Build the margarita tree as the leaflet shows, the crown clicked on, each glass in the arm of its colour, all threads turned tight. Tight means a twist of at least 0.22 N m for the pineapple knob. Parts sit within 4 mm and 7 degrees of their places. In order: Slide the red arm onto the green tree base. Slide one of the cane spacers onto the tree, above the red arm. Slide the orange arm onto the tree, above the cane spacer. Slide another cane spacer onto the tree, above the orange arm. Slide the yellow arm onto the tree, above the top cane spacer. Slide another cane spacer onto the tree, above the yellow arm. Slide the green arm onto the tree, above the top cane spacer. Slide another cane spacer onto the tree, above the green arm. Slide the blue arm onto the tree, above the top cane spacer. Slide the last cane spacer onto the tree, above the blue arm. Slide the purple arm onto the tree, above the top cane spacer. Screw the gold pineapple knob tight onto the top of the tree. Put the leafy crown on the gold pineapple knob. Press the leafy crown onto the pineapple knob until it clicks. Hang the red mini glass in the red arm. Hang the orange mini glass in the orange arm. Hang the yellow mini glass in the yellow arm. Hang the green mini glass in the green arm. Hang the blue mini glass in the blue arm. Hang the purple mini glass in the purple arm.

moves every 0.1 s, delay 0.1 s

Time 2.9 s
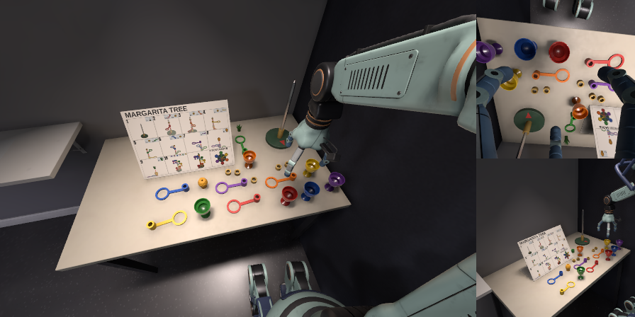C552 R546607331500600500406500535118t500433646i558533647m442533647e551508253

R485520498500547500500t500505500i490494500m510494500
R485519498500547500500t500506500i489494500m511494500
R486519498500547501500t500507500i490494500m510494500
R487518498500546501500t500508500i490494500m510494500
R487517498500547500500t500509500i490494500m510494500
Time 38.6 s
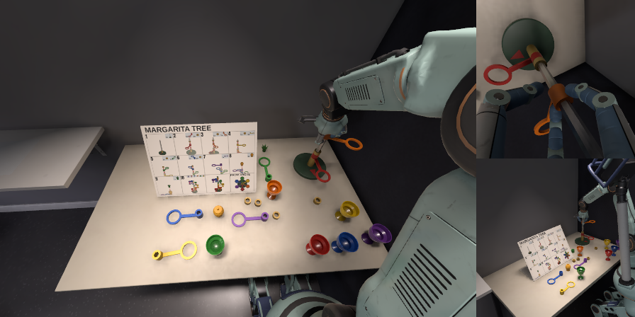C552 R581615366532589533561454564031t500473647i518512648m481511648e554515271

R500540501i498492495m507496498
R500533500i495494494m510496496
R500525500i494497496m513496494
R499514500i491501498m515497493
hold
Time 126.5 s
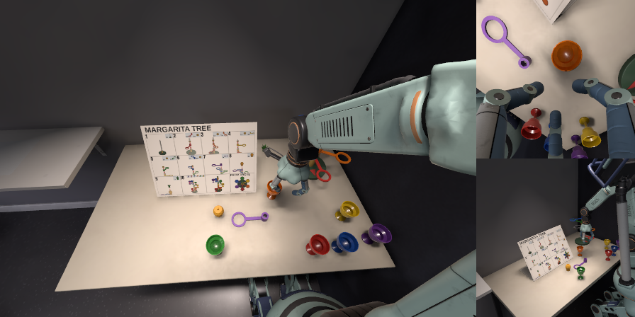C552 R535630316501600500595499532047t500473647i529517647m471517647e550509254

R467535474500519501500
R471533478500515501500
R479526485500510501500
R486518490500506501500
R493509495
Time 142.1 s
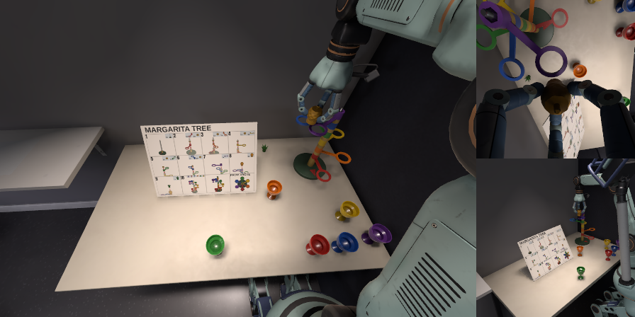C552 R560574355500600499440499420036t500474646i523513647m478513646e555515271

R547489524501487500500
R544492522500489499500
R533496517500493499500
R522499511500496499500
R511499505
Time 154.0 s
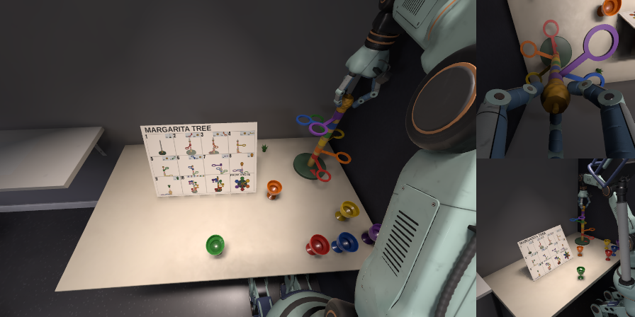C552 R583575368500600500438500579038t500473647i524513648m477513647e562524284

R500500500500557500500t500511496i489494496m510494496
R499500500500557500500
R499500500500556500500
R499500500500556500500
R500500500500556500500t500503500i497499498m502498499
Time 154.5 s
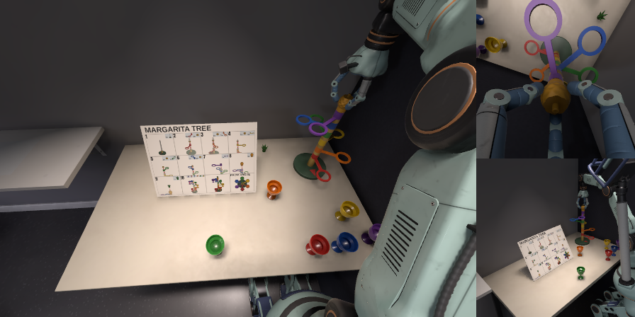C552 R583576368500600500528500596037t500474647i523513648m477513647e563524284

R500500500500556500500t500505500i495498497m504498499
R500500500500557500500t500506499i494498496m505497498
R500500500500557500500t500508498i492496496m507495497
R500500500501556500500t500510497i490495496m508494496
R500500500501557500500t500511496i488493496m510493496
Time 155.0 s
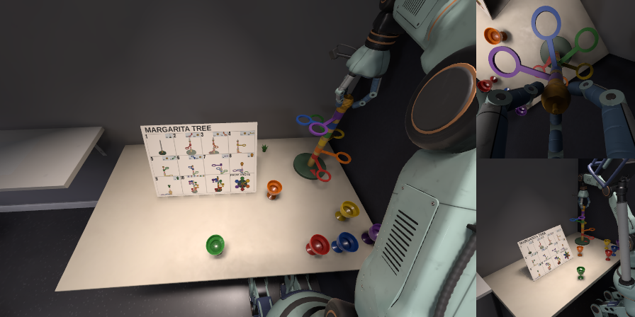C552 R583576368499600499597501523037t500474648i523514646m477514647e563524284

R500500500500557500500
R500500500500556500500
R500500500500556500500t500501499i496497500m502497500
R500500500500556500500t500502498i495496500m503496499
R500500500500557500500t500503497i493495499m505495499
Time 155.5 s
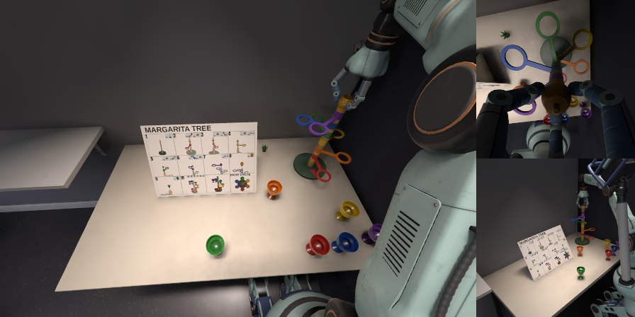C552 R583576368499600500568501427038t500473647i524514647m477514647e563524284

R500500500500555500500t500506496i490494497m507494497
R500500500500546500500t500508496i488494495m508493496
R500500501500535500500t500510497i487494494m509493496
R500500501500519500500
R500500500500507500500
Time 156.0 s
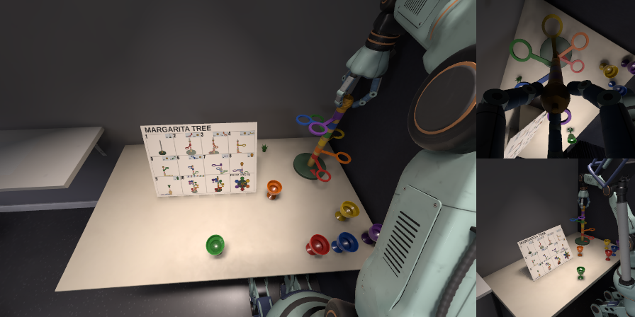C552 R583576368500600501493501400037t500474646i523513647m477512647e563523284

Rt500503501i498499499m504500499
Rt500504501i497498498m505500498
Rt500492501i507504500m494505500
Rt500481498i513507499m487507499
Rt500485496i514508499m486507499
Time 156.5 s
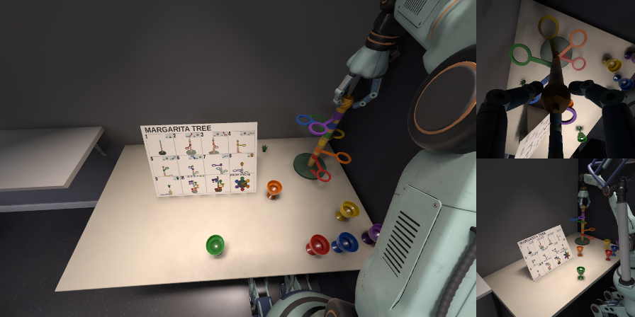C552 R583576368500600501490501400051t500465647i529517647m472517647e563523284

Rt500491498i507504500m492503500
Rt500502500i499500500m499500500
Rt500504501i497498500m503499500
Rt500505501i497498500
hold
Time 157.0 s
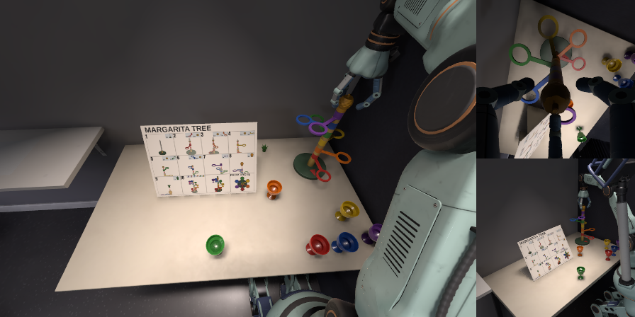C552 R583576368500600501490501400062t500461646i533519647m466519647e563523284

hold
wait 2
R500500500500487500500
R500500500500472500500
R500500500500459500500
R500500500500450500500
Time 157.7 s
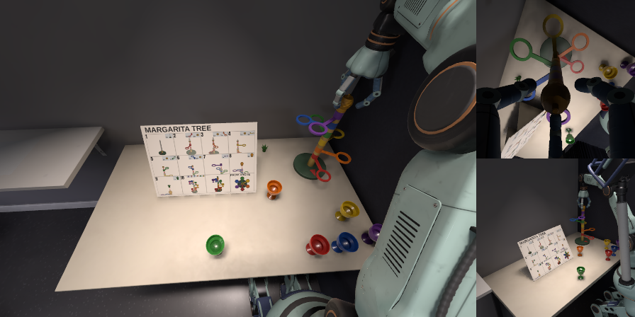C552 R583576368499600501518501402060t500463646i533519647m467519647e563523284

R500500500500445500500
R500500501500444500500
R500500501500443500500
R500500500500444500500
R500500499500444500500
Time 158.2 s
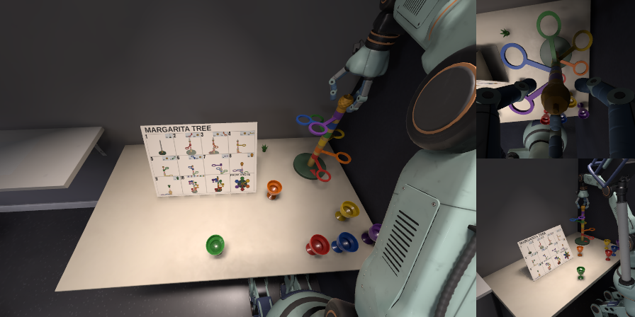C552 R583576368499600500597501474060t500463646i533519647m467519647e563524284

R500500500500443500500
R500500500500443500500
R500500500500444500500
R500500500500444500500
R500500500500444500500
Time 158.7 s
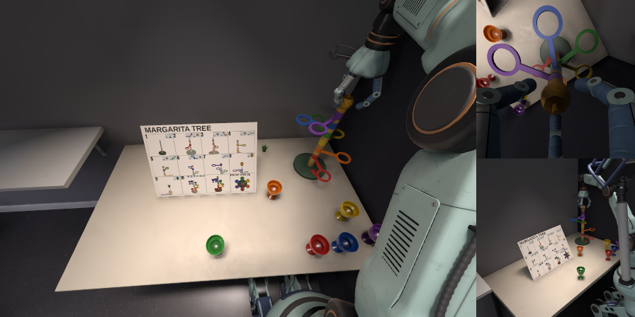C552 R583576368500600500577500563060t500463646i533519647m467519647e563524284

R500500500500443500500
R500500500500443500500
R500500500500444500500
R500500500500444500500
R500500500500444500500
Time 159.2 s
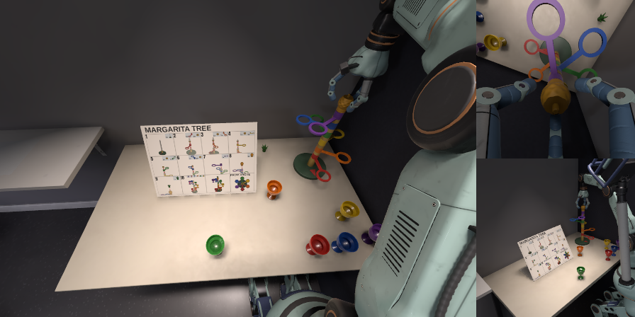C552 R583576368500600500483500599060t500463646i533519647m467519647e563524284

R500500500500443500500
R500500500500444500500
R500500500500443500500
R500500500500444499500
R500500500500444499500
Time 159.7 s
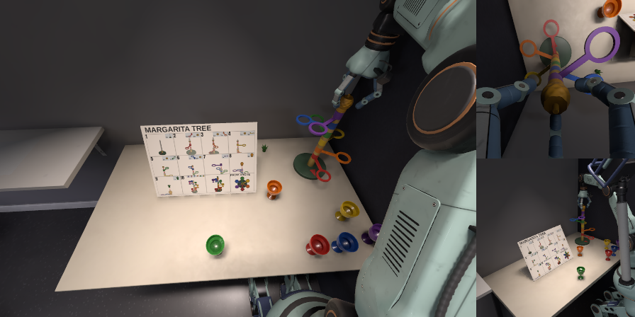C552 R583576368500600500406500534060t500463646i533519647m467519647e563524284

R500500500500444500500
R500500500500444500500
R500500500500443500500
R500499500500445500500
R500500500500454500500
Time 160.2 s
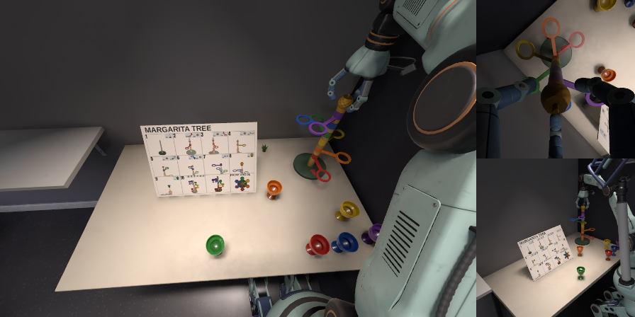C552 R583576368500600500423500436060t500463646i533519647m467519647e563524284

R500500500500465500500
R500500500500481500500
hold
hold
Rt500510500i491495500m509495500
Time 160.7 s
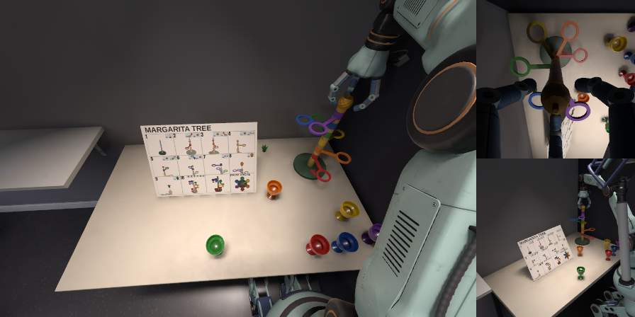C552 R583576368500600500457500410060t500463646i533519647m467519647e563524284

Rt500513500i489494500m512493500
hold
Ri495497500
Rt500505500i496498500m504498500
R500500500t500507500i494497499m506496499
Rt500509499i493495498m508495498
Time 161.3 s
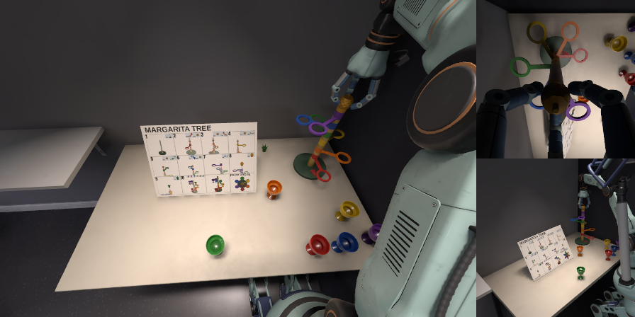C552 R583575368500600500457500410038t500474648i523514648m476514648e563524284

Rt500510497i491494496m510494496
Rt500511495i490493495m512493495
Rt500512494i488492494m513492494
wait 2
R500500500500513500500
R500500500500528500500
R500500500500541500500
R500500500500550500500
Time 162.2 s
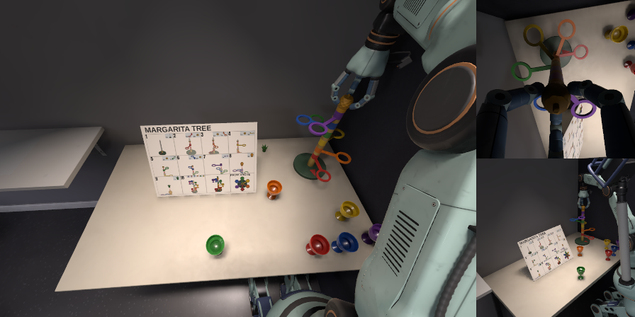C552 R583576368500600500433500425036t500474647i523513647m478514647e563524284

R500500500500555500500
R500500500499556500500
R500500500499556500500
R500500500500556500500
R500500500500557500500
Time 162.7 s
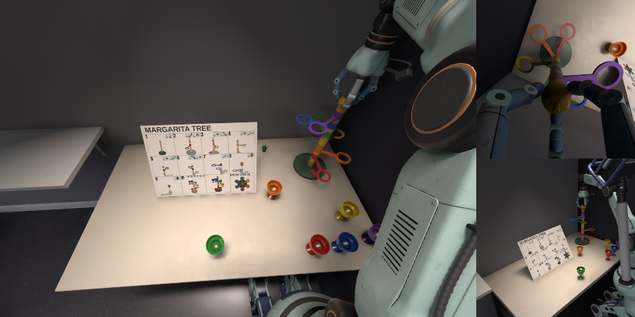C552 R583576368500600500402500518036t500474647i524513647m478514647e563524284

R499500500500557500500
R499500500500556500500
R500500500500556500500
R500500500500557500500
R500500500500556500500
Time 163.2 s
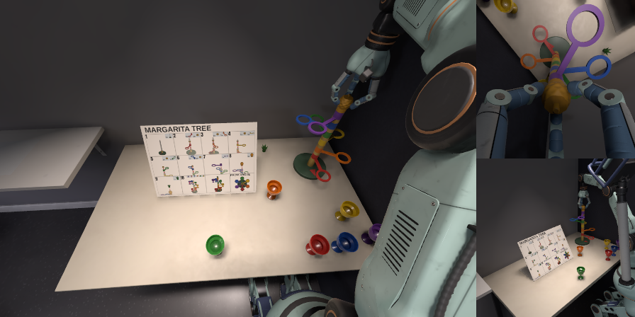C552 R583576368500600500467500594036t500474647i524513647m478514647e563524284

R500500501500556500500
R500500501500556500500
R500500501500557500500
R500500500500556500500
R500500500500556500500
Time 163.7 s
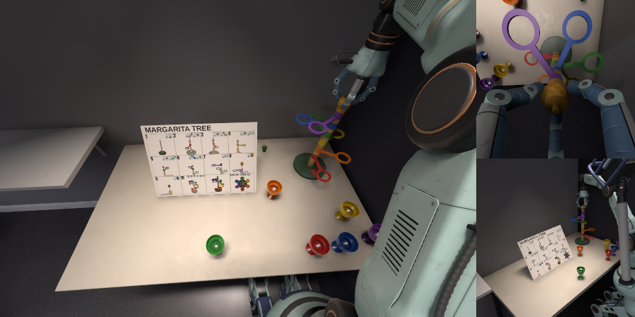C552 R583576368499600500565501576036t500474647i524512647m478514647e563524284

R500500501500556500500
R500500501500556500500
R500500501501557500500
R500500500500557499500
R501500500500556500500
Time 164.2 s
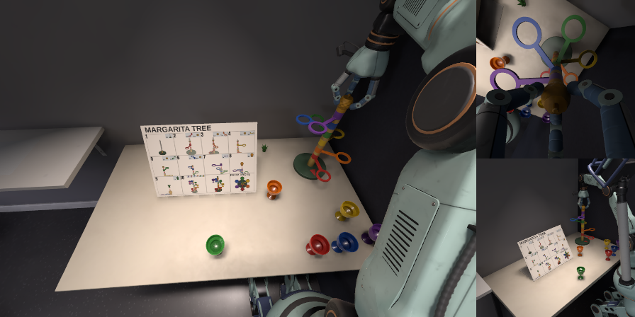C552 R583576368499600500598501481036t500474647i523513647m478514647e563524284

R501500501500556500500
R501500500500556500500
R500500500500556500500
R500500500500555499500
R501500500500546499500
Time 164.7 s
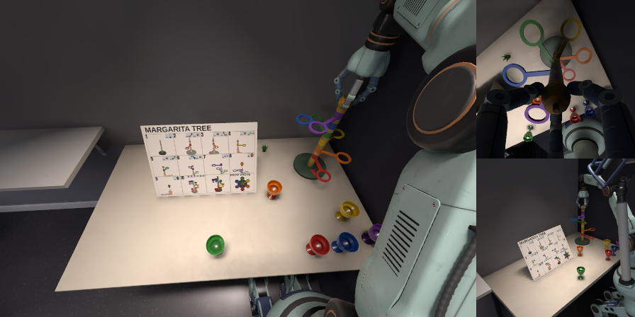C552 R583576368499600500532500405036t500474647i523513647m478514647e563524284

R501500500500534500500
R500500500500519500500
R500500500500507500500
hold
hold
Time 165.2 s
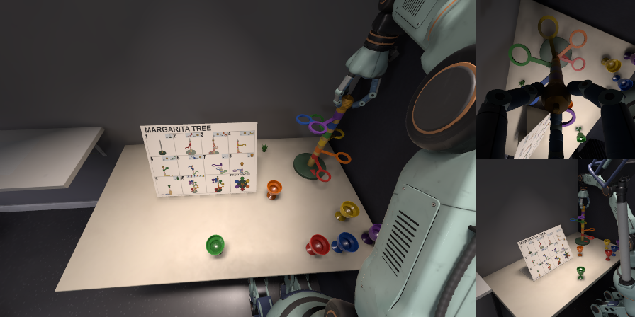C552 R583576368500600500490500401036t500474647i523513647m478514647e563524284

Rt500488500i509505500m490506500
Rt500479499i514508500m486508500
Rt500480498i514508499m487508499
Rt500490499m491505499
Rt500503501i500501500m499500500
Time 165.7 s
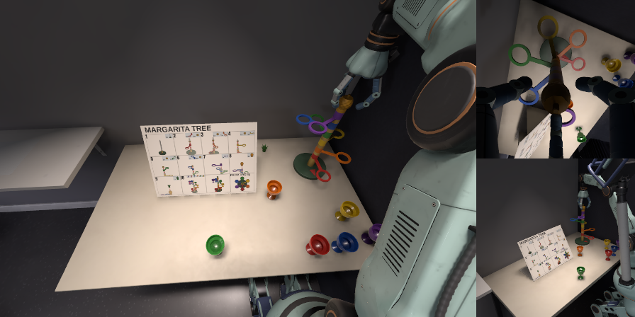C552 R583576368500600500490500400070t500454645i537520646m465521646e563524284

Rt500507501i496499500m502498500
Rt500507501i496498501
Rm502498500
hold
hold
hold
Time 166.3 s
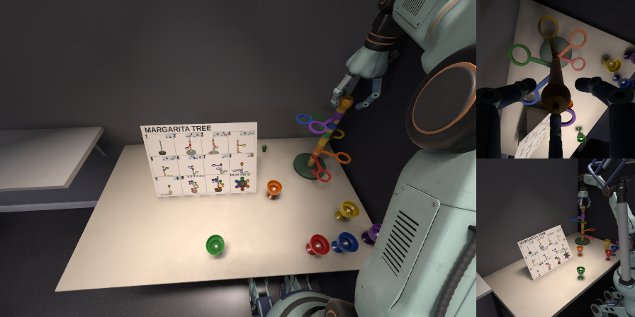C552 R583576368500600500490500400060t500462647i533519647m467519646e563524284

R500500500500487500500
R500500500500472500500
R500500500500459500500
R500500500500449500500
R500500500500445500500
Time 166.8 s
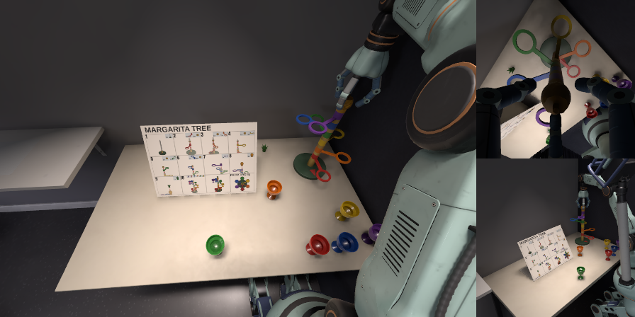C552 R583576368500600500546500411060t500462647i533519647m467519646e563524284

R500500500500444500500
R500500500500443500500
R500500500500444500500
R500500500500444500500
R500500500500444500500
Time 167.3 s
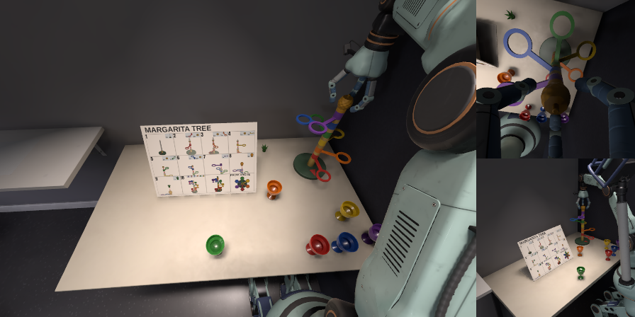C552 R583576368500600500600500496060t500462647i533519647m467519646e563524284

R500500500500444500500
R501500500500443500500
R501500500500444500500
R500500500499444500500
R499500500499444500500
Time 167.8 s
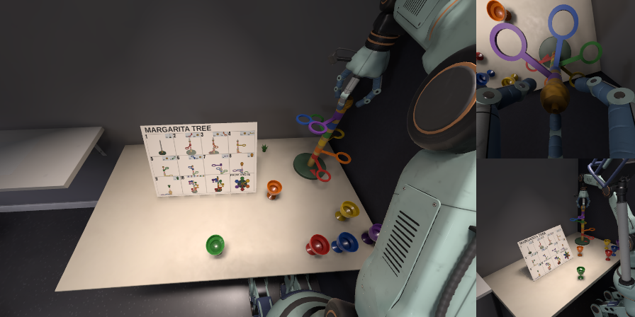C552 R583576368500600500544500590060t500462647i533519647m467519646e563524284

R500501500500444500500
R500500500500444500500
R500500500500444500500
R500500500500444500500
R500500500500444500500
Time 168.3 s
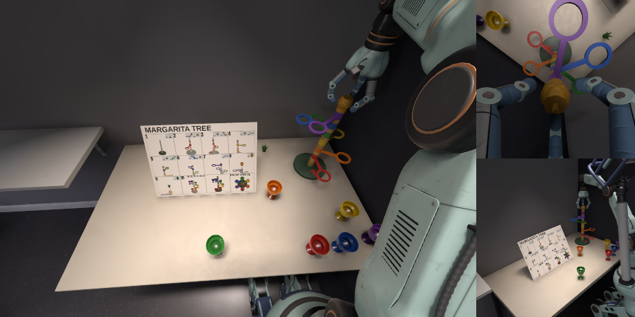C552 R583576368500600500444500583060t500462647i533519647m467519646e563524284

R500500500500444500500
R500500500500444500500
R500500500500443500500
R500500500500444500500
R500500500500444500500
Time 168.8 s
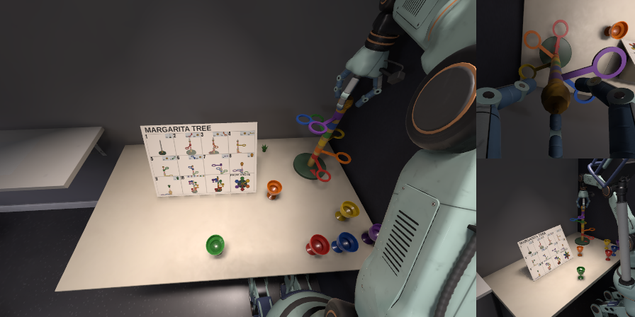C552 R583576368500600500400500504060t500462647i533519647m467519646e563524284

R500500500500443500500
R500500500500444500500
R500500500500446500500
R500500500500454500500
R500500500500465500500
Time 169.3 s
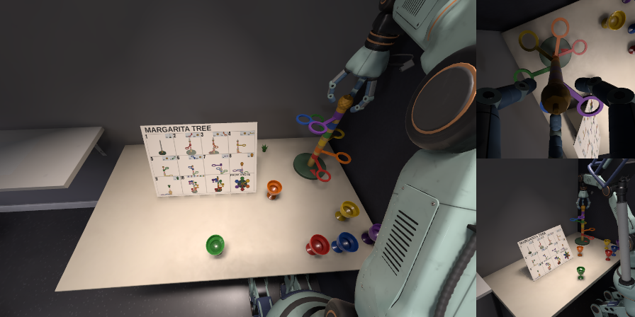C552 R583576368500600500442500419060t500462647i533519647m467519646e563524284

R500500500500481500500
R500500500501494500500
hold
R500500500500500500500
hold
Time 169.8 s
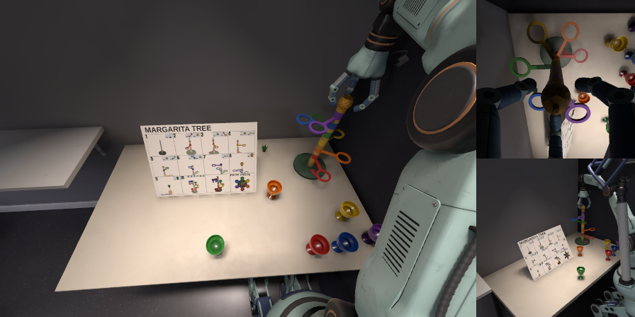C552 R583576368500600500457500410060t500462647i533519647m467519646e563524284

hold
Rt500505500i495497500m504498500
hold
Rt500505500i495497500m504498500
Rt500505500i495497500m504498500
